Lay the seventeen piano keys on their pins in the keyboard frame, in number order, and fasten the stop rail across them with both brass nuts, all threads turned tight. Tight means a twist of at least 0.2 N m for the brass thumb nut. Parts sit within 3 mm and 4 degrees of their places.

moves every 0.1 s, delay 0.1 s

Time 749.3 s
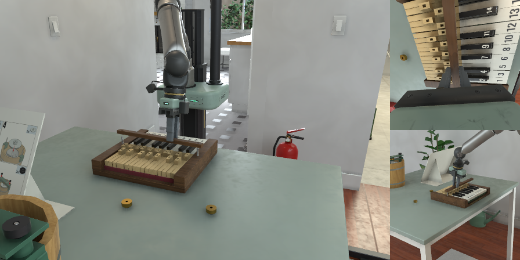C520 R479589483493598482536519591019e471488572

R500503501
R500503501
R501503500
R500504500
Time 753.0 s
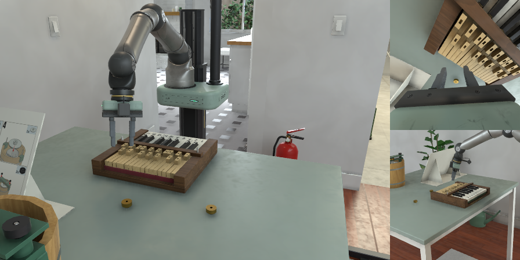C520 R442587466498596471595511529041e457499568

R475500488496517497500
R474500489496517497500
R475500489496517497500
R473499488496517497500
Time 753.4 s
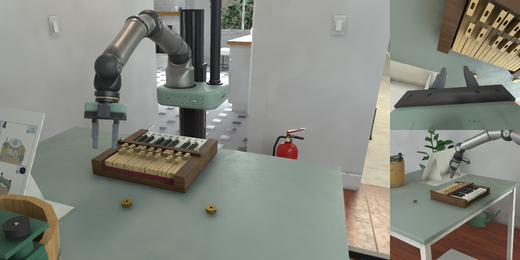C520 R431587461494594466600507502041e454505566

R474500488495517497500
R473500489495518497500
R475499490496516497500
R485500493498509498500
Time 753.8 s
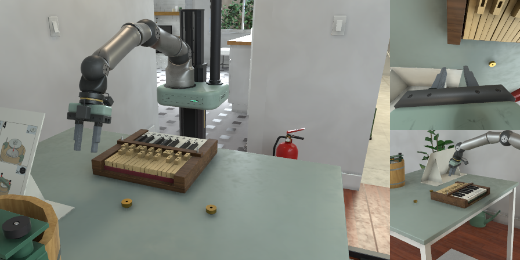C520 R419587456489592462597501475041e451513563

R496500497499503499500
hold
hold
B500501500
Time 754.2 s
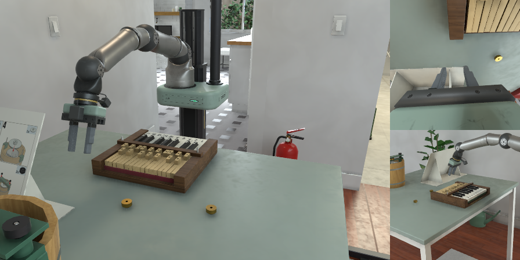C520 R416587455489591461595499470041e450517563

B500506500
B500514500
B500524500
B500534500
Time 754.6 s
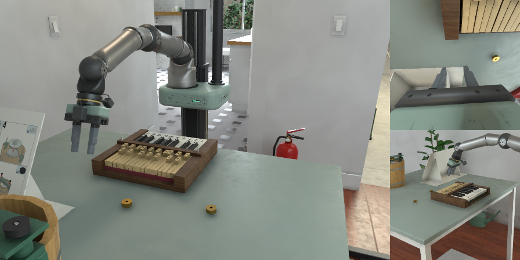C520 R420587453489591461595499470041e453517562

B500543500
B500550500
B500555499
B500560499
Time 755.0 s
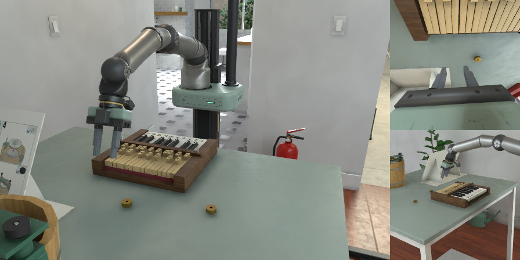C520 R442587445488591461595499470041e476517553

B500564500
B500566500
B500566500
B500564499
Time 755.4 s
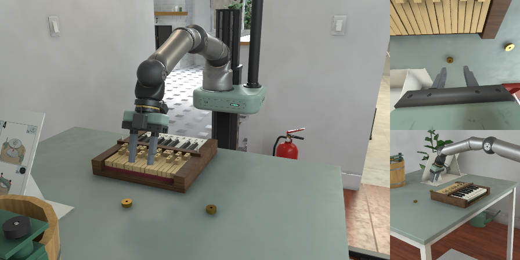C520 R466587436488591461595499470041e496517545

B500561499
B500557500
B500552500
B500545500
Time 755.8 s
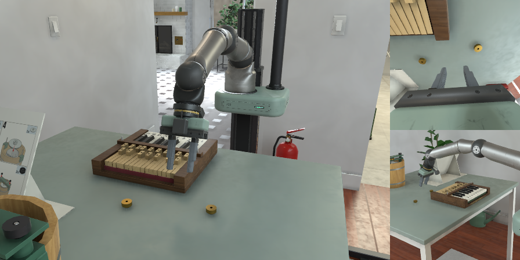C520 R490587426488591461595500470041e522517535

B500537500
B500528500
B500519500
B500509500
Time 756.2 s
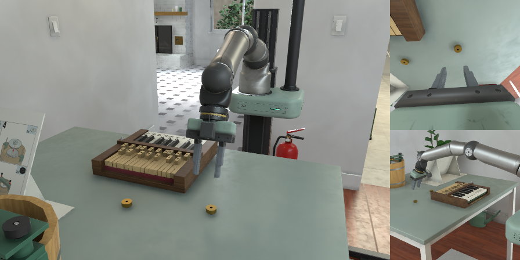C520 R505587420488591461595500470041e538517529

hold
hold
R501513499 B500500500
R502526498499500500500
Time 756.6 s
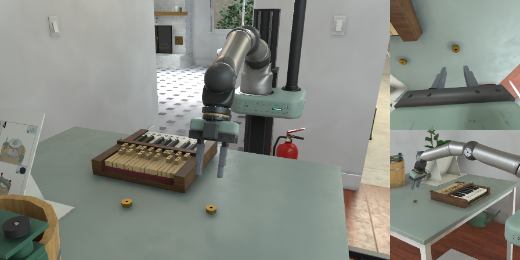C520 R505587420488591461595499470041e540517528

R502531498
R501530499
R501530499499500501500
R501529499
